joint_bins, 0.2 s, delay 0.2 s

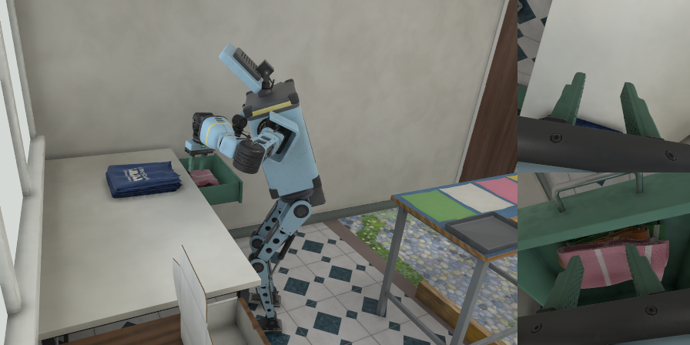R joints 94 104 -111 137 57 -47 18, 271 -409 848, 26 12 -96, -43 90 -1, 48. L joints 134 79 -98 135 97 -93 6, 353 335 1069, 15 0 -99, 76 64 11, 41. Torso joints 458. Base. Camera 105 1923 1769, -1 -91 -40, -100 -2 6

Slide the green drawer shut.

125 124 110 115 107 154 137 72 128 128 128 128 128 128 128 95 128 128 128 128
